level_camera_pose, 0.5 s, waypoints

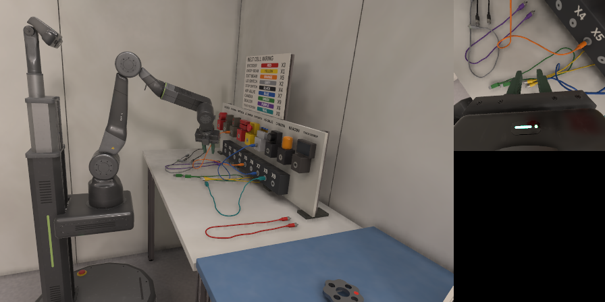R -64 360 1377, 9 86 50, 98 0 -17, 30. Base. Camera 1328, 2 25 97, 100 -7 0
R484590594509586550598500483030 B500500500

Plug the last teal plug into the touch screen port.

R485607570488587548597501524030
